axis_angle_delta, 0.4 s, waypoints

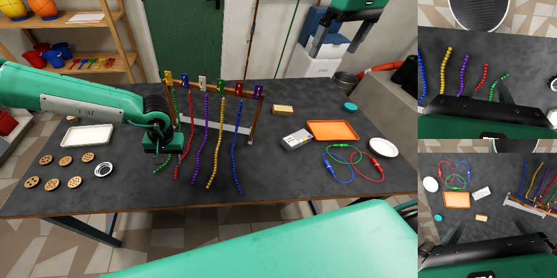R 520 -459 390, 0 0 -100, 0 100 0, 110. L 469 31 102, -1 0 -100, 28 96 0, 44. Camera 130 -20 597, 62 -15 -77, -24 -97 0

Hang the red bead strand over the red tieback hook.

right position: 0.0 0.0 0.0; rotation: -0.79 -0.61 -0.05 0.1
left position: -0.9 -0.2 -3.7; rotation: -0.23 -0.79 -0.57 0.4
